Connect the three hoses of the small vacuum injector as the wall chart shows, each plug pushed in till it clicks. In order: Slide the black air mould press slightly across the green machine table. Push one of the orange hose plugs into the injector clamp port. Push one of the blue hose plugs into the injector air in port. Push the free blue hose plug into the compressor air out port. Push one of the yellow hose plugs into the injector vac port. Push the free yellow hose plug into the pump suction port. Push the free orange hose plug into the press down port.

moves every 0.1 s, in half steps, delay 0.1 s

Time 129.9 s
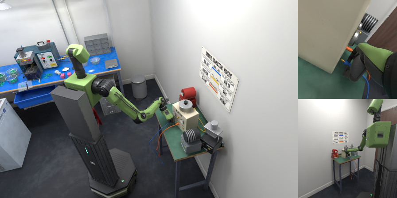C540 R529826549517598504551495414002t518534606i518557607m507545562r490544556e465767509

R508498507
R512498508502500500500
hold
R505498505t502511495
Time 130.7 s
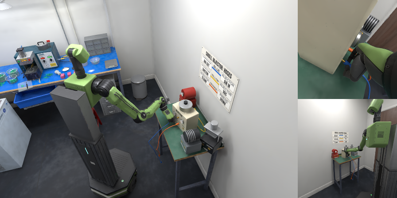C540 R530826549517598504551495414002t517534606i518558607m507545562r490544556e465767511

Rt504522487i505479484
hold
hold
hold
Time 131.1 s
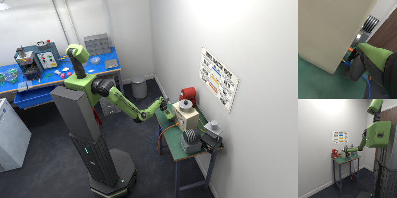C540 R530826549517598504551495414002t518534606i518558607m507545562r490544556e465767511

hold
hold
hold
hold
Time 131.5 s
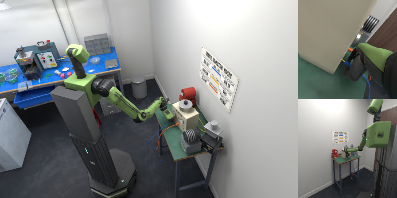C540 R530826549517598504551495414002t518534606i518558608m507545562r490544556e465767511

hold
R503498503
R498498500
R496498499
